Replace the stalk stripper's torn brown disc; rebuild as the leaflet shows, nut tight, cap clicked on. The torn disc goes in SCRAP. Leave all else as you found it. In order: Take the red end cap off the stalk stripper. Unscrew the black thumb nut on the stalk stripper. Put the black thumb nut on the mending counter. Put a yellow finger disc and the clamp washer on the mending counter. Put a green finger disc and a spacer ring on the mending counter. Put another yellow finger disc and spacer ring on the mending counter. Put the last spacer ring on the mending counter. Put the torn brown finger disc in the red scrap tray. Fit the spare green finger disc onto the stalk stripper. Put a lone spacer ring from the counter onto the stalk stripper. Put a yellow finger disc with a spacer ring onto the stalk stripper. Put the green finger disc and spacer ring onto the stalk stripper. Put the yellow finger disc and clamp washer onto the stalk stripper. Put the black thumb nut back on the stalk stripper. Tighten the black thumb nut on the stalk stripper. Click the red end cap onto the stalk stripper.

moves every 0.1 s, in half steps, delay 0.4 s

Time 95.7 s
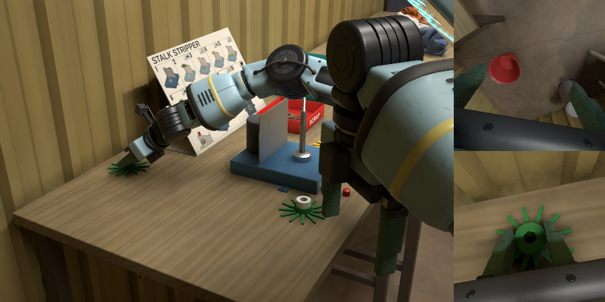C525 R429653561434564538550500587039e535585530 L536588375499600500530500405110e567569313

R544440446
R556436435
R560434427
R562436427
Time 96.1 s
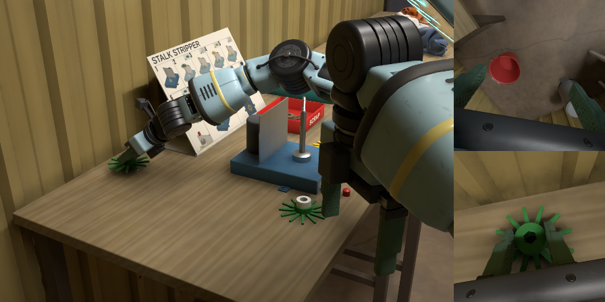C525 R431648559434564538550500587039e538582533 L536588375500600500530500405110e567569313

R560434427
R559432430
R559432432
R559430432e524500513
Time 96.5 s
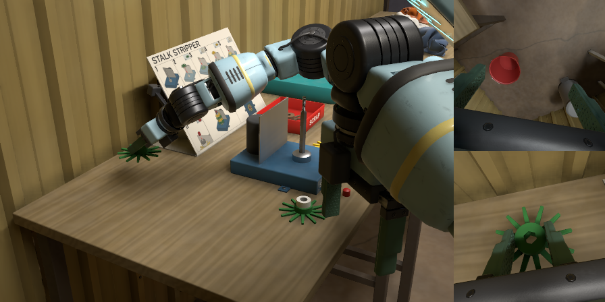C525 R442634546433564538550500587039e550576542 L537588375500600500530500405110e567569313

R557428432e516492506
R556424435
R550430442
R542438452
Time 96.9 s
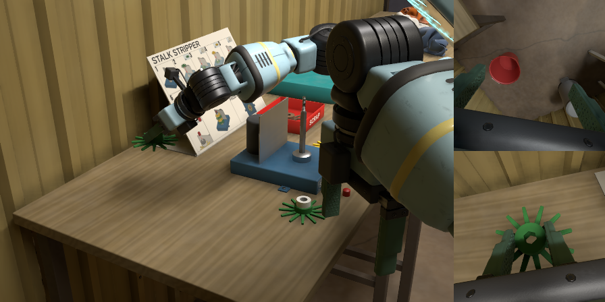C525 R455620531433564538550500587039e559577547 L536588375500600500530500405110e567569313

R527464468
R514486482
R506500492
hold
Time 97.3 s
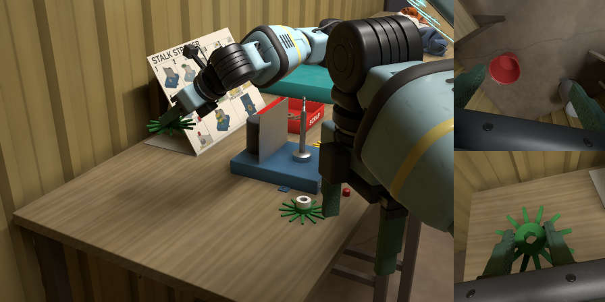C525 R467604518433564539550500587039e562573548 L536588375500600500530500405110e567569313

hold
hold
B497499496
B490497485
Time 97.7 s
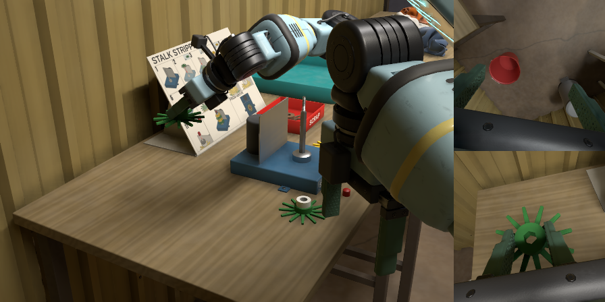C525 R471600513434564539550500587039e562569547 L536588375499600500530500405110e567569313

B480494469
B470492453
B462490441
B457489433
B454489429
